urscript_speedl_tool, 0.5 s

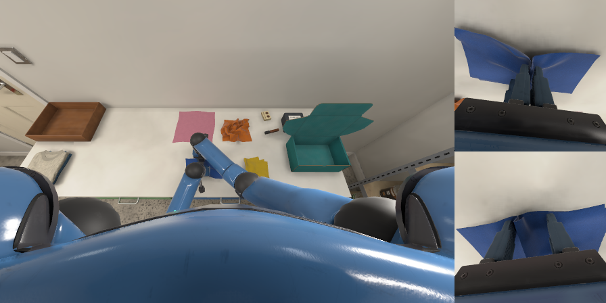R -136 832 369, 0 100 0, 100 0 -1, 51. L -134 806 290, 0 94 35, -100 0 1, 9. Base. Head 0 63. Camera 846, 0 89 46, 100 0 0

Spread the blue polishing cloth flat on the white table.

speedl(in_tool([0.001, 0.000, 0.000, 0.00, 0.00, 0.00]), a=5) # right
rq_move(132) # right
speedl(in_tool([0.000, 0.000, 0.000, 0.00, 0.00, 0.00]), a=5) # left
rq_move(243) # left
set_base([0.000, 0.000, 0.000])
set_head([0.00, 0.00])
